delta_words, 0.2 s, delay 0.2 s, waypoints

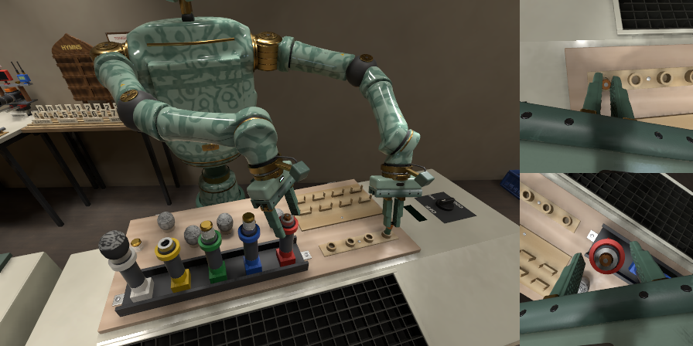R 46 381 355, 31 93 -20, -53 0 -85, 64. L 330 471 425, -1 91 -42, -100 0 3, 13. Base. Camera 523, -2 58 82, 100 4 0

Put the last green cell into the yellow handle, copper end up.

R up 15 tipaway 0 L up 15 close 13 B500499500
